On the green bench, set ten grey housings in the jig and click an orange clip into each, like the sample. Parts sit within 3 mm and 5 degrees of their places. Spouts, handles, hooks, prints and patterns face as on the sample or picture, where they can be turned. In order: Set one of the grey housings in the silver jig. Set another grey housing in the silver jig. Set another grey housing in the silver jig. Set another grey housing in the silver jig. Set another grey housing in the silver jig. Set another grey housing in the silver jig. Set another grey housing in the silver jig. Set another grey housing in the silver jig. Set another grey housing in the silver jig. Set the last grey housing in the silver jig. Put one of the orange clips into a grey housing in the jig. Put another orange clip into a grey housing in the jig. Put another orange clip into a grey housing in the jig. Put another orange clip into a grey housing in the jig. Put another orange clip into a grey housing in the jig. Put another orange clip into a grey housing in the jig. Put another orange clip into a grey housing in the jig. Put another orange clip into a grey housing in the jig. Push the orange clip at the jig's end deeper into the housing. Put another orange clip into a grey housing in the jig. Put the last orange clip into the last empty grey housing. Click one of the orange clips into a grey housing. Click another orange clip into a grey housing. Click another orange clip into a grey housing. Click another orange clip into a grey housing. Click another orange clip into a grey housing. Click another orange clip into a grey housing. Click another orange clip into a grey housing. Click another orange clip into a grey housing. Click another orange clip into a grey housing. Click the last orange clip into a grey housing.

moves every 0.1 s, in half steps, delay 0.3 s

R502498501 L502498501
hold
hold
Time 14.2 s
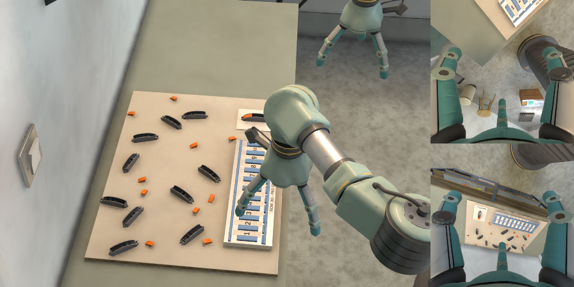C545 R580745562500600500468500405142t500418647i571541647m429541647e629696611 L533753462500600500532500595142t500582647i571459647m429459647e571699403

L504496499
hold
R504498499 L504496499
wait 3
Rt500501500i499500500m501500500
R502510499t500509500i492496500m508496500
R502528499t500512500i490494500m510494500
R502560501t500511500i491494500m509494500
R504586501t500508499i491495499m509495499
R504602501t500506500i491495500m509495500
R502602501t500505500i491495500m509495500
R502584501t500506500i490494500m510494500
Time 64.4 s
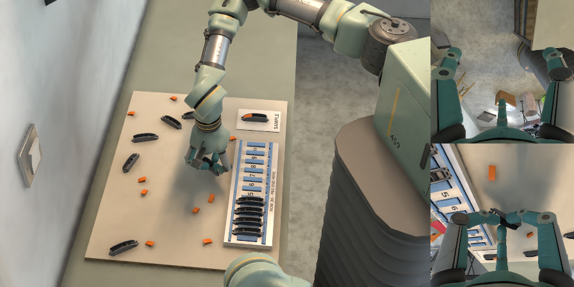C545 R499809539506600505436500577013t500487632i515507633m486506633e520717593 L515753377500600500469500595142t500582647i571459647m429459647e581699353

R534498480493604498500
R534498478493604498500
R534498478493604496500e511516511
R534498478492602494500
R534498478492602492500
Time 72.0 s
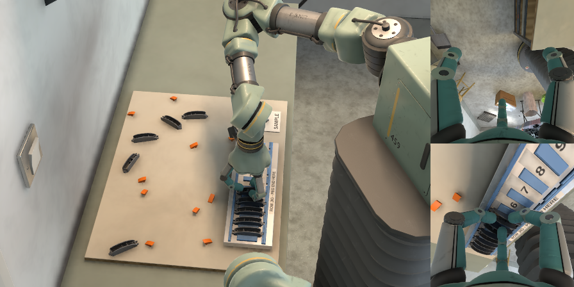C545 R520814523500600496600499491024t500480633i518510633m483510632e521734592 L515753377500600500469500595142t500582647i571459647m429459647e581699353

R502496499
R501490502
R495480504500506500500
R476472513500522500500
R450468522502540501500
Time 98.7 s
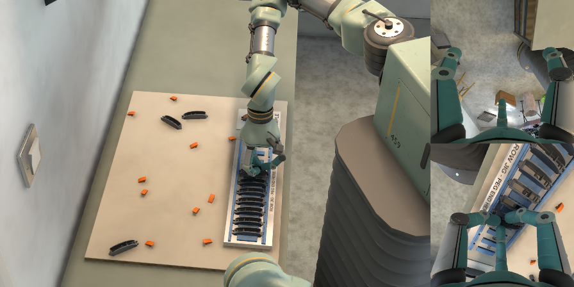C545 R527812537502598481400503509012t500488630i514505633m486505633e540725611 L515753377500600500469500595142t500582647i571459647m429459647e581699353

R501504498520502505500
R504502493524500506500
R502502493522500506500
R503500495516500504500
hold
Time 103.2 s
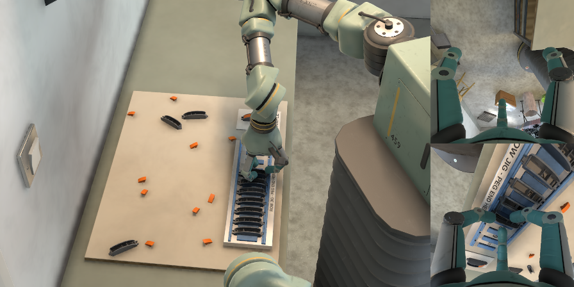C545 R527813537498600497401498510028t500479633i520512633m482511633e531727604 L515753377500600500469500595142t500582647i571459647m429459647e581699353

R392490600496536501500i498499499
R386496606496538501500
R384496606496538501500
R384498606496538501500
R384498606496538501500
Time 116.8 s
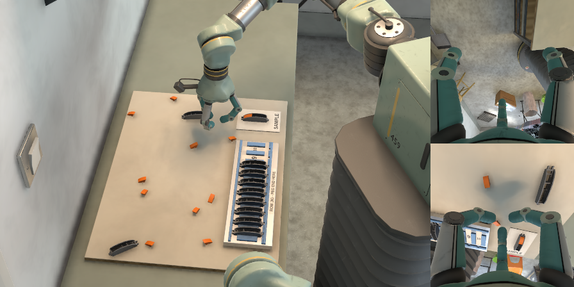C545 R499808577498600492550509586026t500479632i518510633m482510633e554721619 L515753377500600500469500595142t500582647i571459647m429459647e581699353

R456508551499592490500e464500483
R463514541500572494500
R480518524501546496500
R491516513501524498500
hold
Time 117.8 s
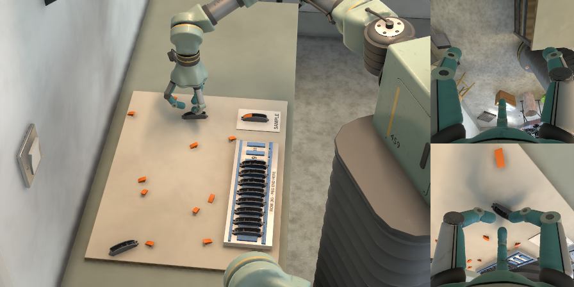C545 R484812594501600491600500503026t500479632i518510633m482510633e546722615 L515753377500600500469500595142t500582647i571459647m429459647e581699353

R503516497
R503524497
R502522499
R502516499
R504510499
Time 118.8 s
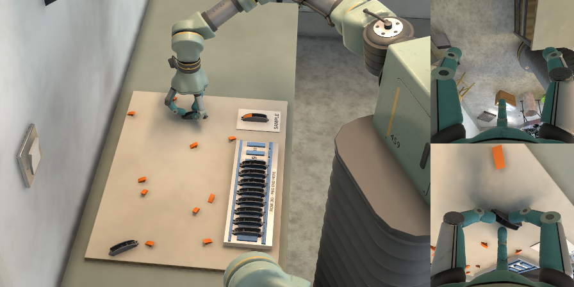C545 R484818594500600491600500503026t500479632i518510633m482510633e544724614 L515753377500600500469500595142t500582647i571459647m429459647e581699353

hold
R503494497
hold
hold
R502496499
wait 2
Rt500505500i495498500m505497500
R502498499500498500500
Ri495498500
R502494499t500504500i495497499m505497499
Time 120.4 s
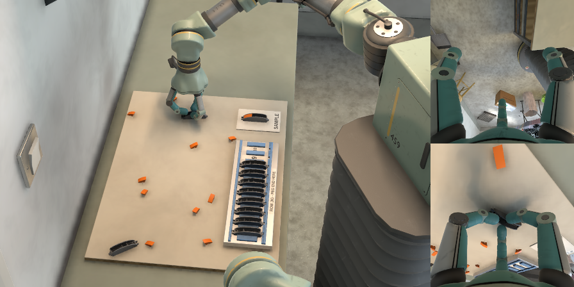C545 R484817594500600491600500504015t500486633i514507634m486507634e544724614 L515753377500600500469500595142t500582647i571459647m429459647e581699353

R595468408491510496500
R608486394488510495500
R612494387486512495500
R612498387486512495500
R611502389486512495500
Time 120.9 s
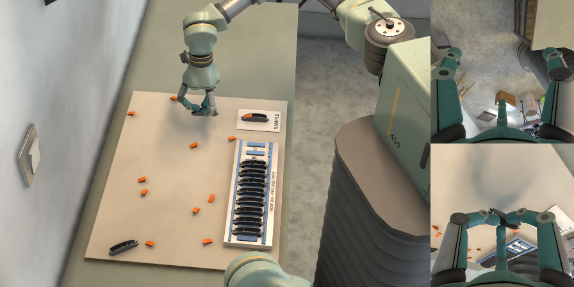C545 R494807583500599487600500500013t500488631i514506633m486505633e553721619 L515752377500600500469500595142t500582647i571459647m429459647e581699353

R597510405489510497500
R578518423491508496500
R551520451493504498500
R526518474
hold
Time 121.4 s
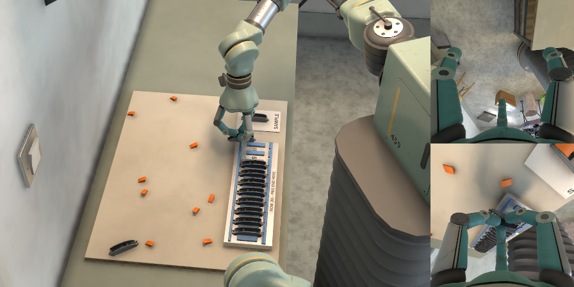C545 R517807559501598479600497492012t500488630i514505633m486506633e558720621 L515753377500600500469500595142t500582647i571459647m429459647e581699353

hold
hold
hold
hold
R502498499
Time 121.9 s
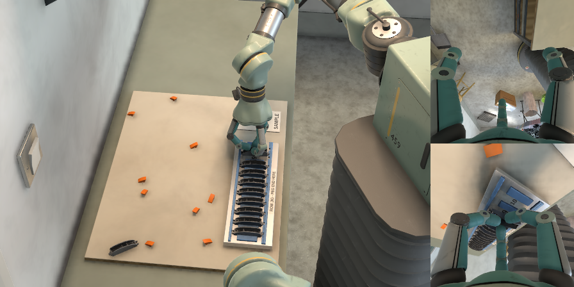C545 R524811553502597476599495490012t500488630i514505633m486506633e557721620 L515753377500600500469500595142t500582647i571459647m429459647e581699353

hold
hold
hold
hold
R502498499
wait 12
R502502499500504494500
R502506499503508489500
R500508500
R502508499
R501504502
R501502502504500499500
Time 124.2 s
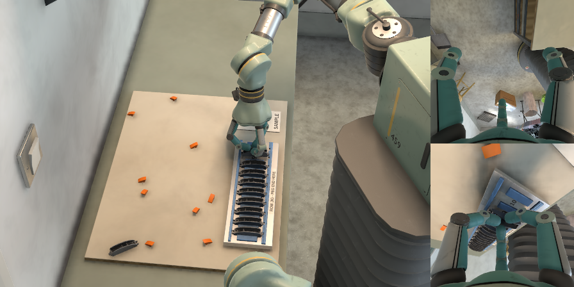C545 R524811553504597476599493488012t500488630i514505633m486506633e555722619 L515753377500600500469500595142t500582647i571459647m429459647e581699353

R502502499511500501500
R503502495519502503500
R504502493522502506500e460506482
R502500493522500506500
R501498496516500506500
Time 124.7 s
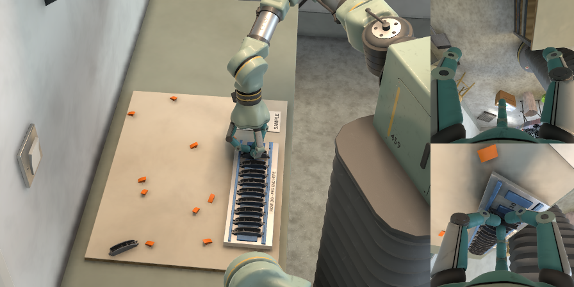C545 R523813553506597479599490486012t500488630i514505633m486505633e553723618 L515753377500600500469500595142t500582647i571459647m429459647e581699353

hold
hold
hold
hold
hold
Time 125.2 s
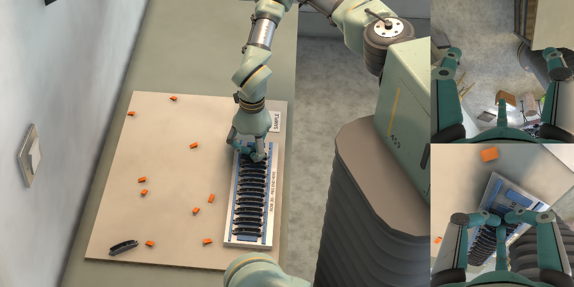C545 R523814553503600492599496485012t500488630i514505633m486505633e547724615 L515753377500600500469500595142t500582647i571459647m429459647e581699353

R504500499
hold
hold
hold
hold
hold
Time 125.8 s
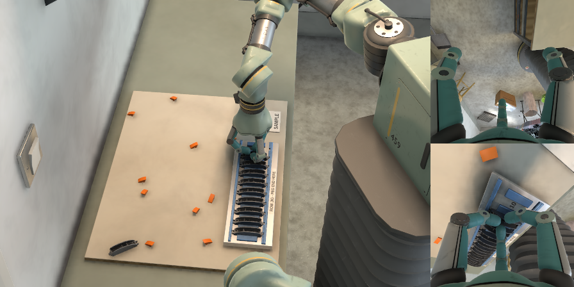C545 R524814552503600492599496485012t500488630i514505632m486505633e547724615 L515753377500600500469500595142t500582647i571459647m429459647e581699353

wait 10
Rt500497501i496501499m504501498
Rt500494502i501504500m500503499
R502496501t500492502i504505500m497505500
R502490499t500493501i504505500m496505500
R496480495500498500500
R480470479501494502500
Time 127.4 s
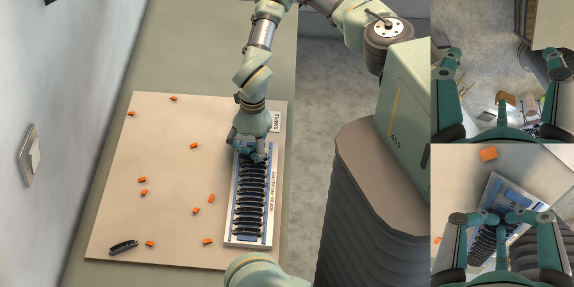C545 R524814552503600492599496485016t500484632i515506632m485507632e547724615 L515753377500600500469500595142t500582647i571459647m429459647e581699353

R455466458501488504500
R423472430504482507500
R398484407505476509500e383502414
R381492391505472511500e371500390
R376496389505470511500
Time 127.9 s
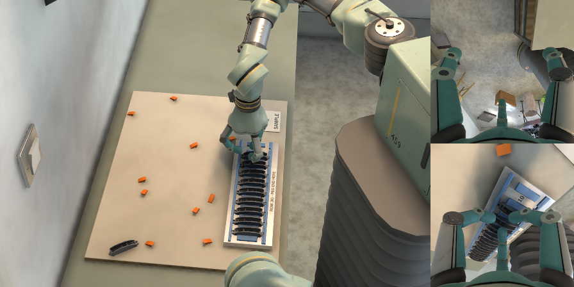C545 R519809548502600493599497489026t500479632i518510632m482511633e544723614 L515752377500600500469500595142t500582647i571459647m429459647e581699353

R376494387505470511500
R378494388505470511500
R378496388505472511500
R379498390505470511500
R376496389505470511500
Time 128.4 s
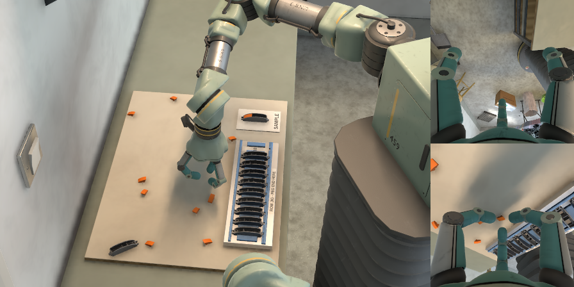C545 R492808526496600497599504510026t500479632i518510632m482511633e519724592 L514753377500600500469500595142t500582647i571459647m429459647e581700353

R376496389505470511500
R376498389508472512500
R382500393508472512500
R398506407507476511500
R418514427504480507500
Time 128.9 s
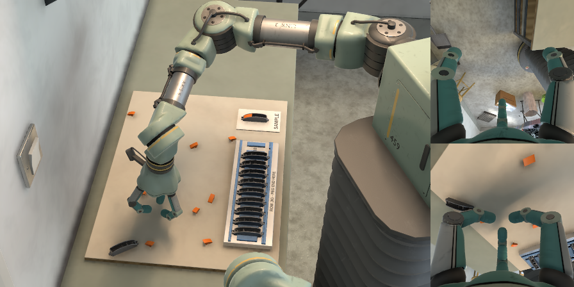C545 R465808501489599499594510532026t500479632i518510632m482511633e504724563 L515753377500600500469500595142t500582647i571459647m429459647e581699353

R449518456504488505500
R474516480
hold
hold
hold
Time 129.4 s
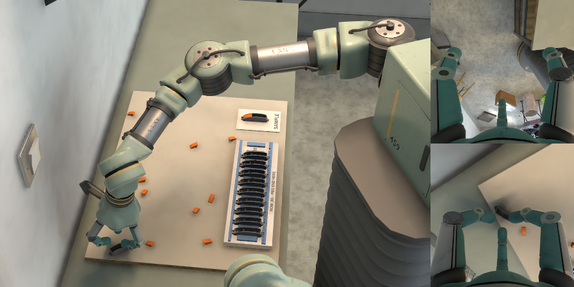C545 R445811484484599502587513547026t500479632i518510632m482511633e499729534 L515753377500600500469500595142t500582647i571459647m429459647e581699353

hold
hold
hold
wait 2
R502496506
hold
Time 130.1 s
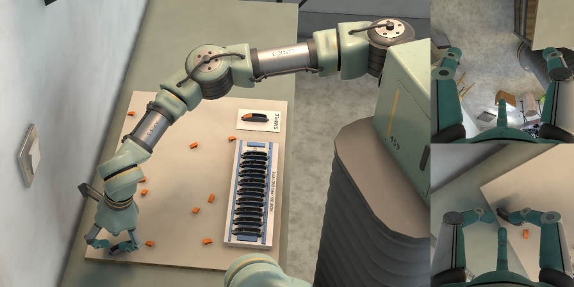C545 R444812484484599502587514547026t500479632i518510632m482511633e500730532 L515753377500600500469500595142t500582647i571459647m429459647e581699353

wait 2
R502508501
R504518499498498501500
R504526499
R504524501
R502516501
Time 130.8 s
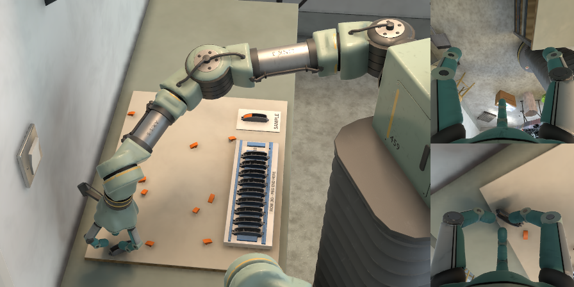C545 R444813484484599502587514547026t500479632i518510632m482511633e500730533 L515753377500600500469500595142t500582647i571459647m429459647e581699353

R502508501
R502502501
hold
hold
hold
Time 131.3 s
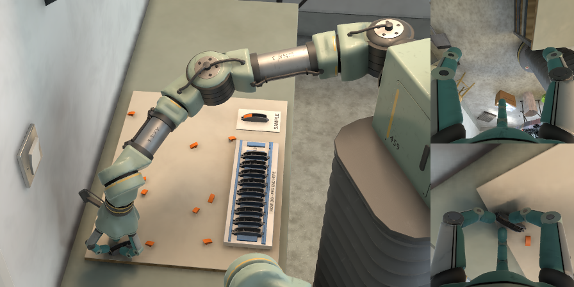C545 R444817484483599501587514548026t500479632i518510632m482511633e500733531 L515753377500600500469500595142t500582647i571459647m429459647e581699353

R505498503500502500500t500506500i496498500m507495500
Rm509495500
Ri496498500m505497500
R503494503t500504500i496498500m505498499
R503482503t500503500i499500499m501500499
R508464506500496500500t500503500i500500499m501500499
R525446522501480498500t500499500i497499498m503499498
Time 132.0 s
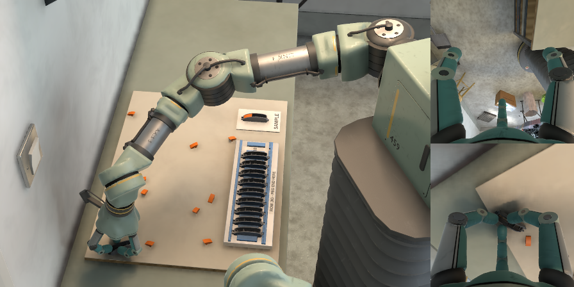C545 R444817484484599501587514547016t500484632i516509633m487507633e500734531 L515753377500600500469500595142t500582647i571459647m429459647e581699353

R547436543503462495500t500501499i494497497m506497497
R575450571502436493500t500501498i493496496m507497496
R598470594501416489500
R614488608501402489500e527464644
R620494613499396490500
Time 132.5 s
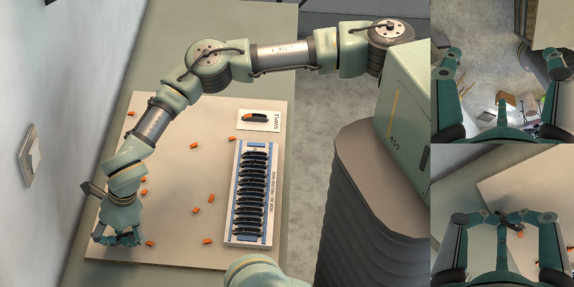C545 R448810486484599500582513555014t500486632i516508633m487506633e499727538 L515753377500600500469500595142t500582647i571459647m429459647e581699353

R624498611498396492500
R624500611494396493500
R623500610493396496500
R621498610491394496500
R621498610489394499500
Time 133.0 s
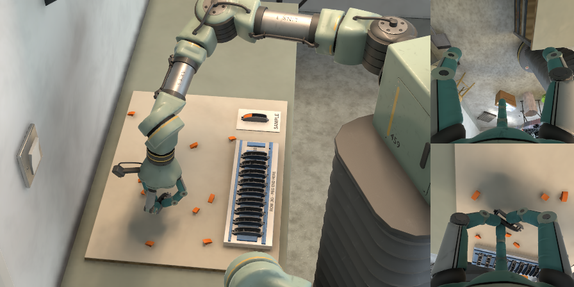C545 R471806508493599493528509596012t500488630i516507633m487504633e506719570 L515752377500600500469500595142t500582647i571459647m429459647e581699353

R621498610485396500500
R621498610484396502500
R621498610483396505500
R621500608481396507500e641522600
R618502605479400508500
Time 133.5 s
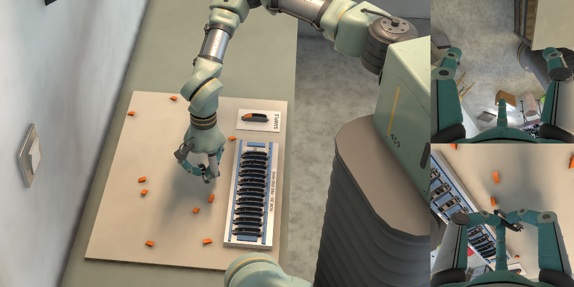C545 R498806531503599484452516586012t500488630i516507633m487504633e524717598 L515753377500600500469500595142t500582647i571459647m429459647e581699353

R601510591479414508500
R582514573483430507500
R552516546489454505500
R527516524
hold
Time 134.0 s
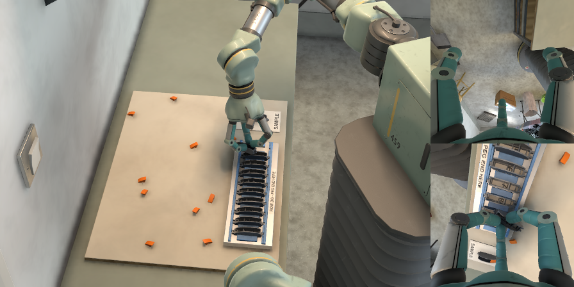C545 R525807556514596475405520523012t500488630i516507633m487504633e559722621 L515752377500600500469500595142t500582647i571459647m429459647e581699353

R502504501500498500500
R502498499
hold
hold
hold
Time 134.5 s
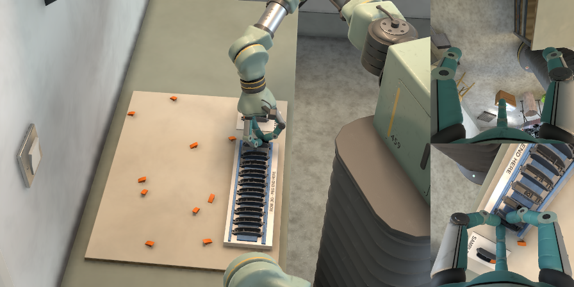C545 R530810560516595474402519508012t500488630i516507633m487504633e563722622 L514753377500600500469500595142t500582647i571459647m429459647e581699353

hold
R501496496
hold
R501496496
hold
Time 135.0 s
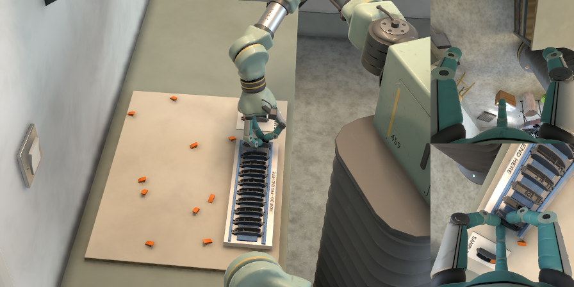C545 R530810560516595474402519507012t500488630i516507633m487504633e563722622 L515752377500600500469500595142t500582647i571459647m429459647e581699353

hold
R502498499
R502498499501498502500
R502500501500492506500
R502502501499486511500
R501502504497482511500
R502502501497484511500
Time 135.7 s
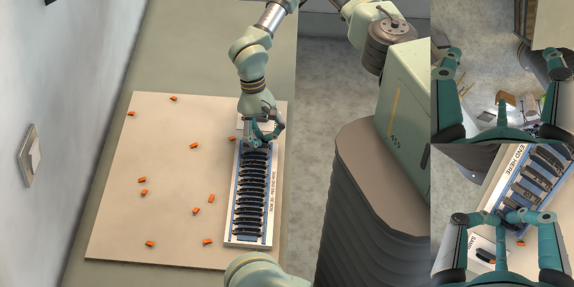C545 R530810560516595474402518507012t500488630i516507633m487504633e562722622 L515753377500600500469500595142t500582647i571459647m429459647e581699353

R502500501498490507500
hold
R502498499
hold
hold
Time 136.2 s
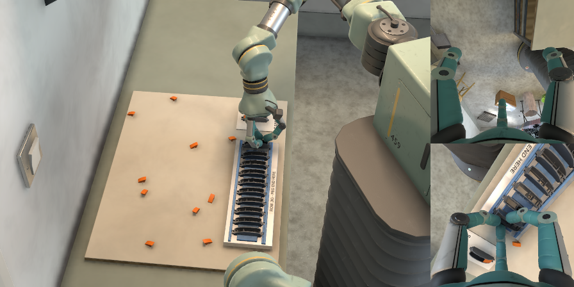C545 R530811560512596474401511496012t500488630i516507633m487504633e564722623 L515753377500600500469500595142t500582647i571459647m429459647e581699353

R502500499
R502502499
R502504499
R502504501
R501504502
R501504502502500501500
R501502498511500503500
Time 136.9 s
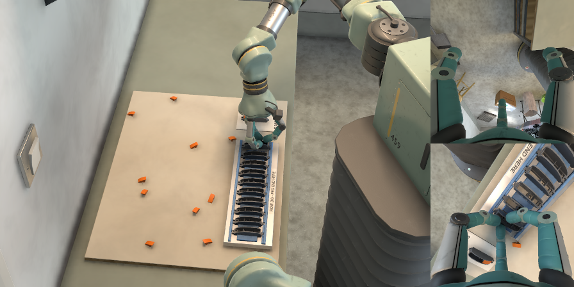C545 R530812560512596474401511496012t500488630i516507633m487504633e564722623 L515753377500600500469500595142t500582647i571459647m429459647e581699353

R503502495518500505500
R502502493524500506500
R502502493522500506500
R503500495516500504500
hold
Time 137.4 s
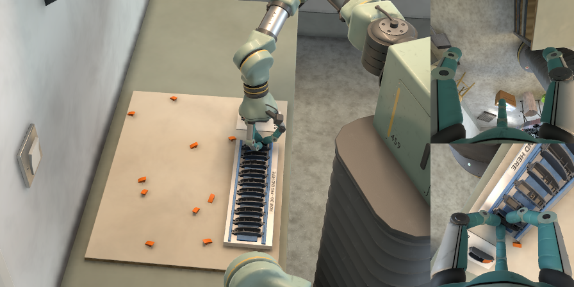C545 R530813560510597480401510497012t500488630i516507633m488504633e561722622 L515753377500600500469500595142t500582647i571459647m429459647e581699353

hold
hold
Ri493499497m506500497
Rt500497501i496500498m502502498
Rt500493502i500503499m497505500
Rt500492502i502504500m494506500
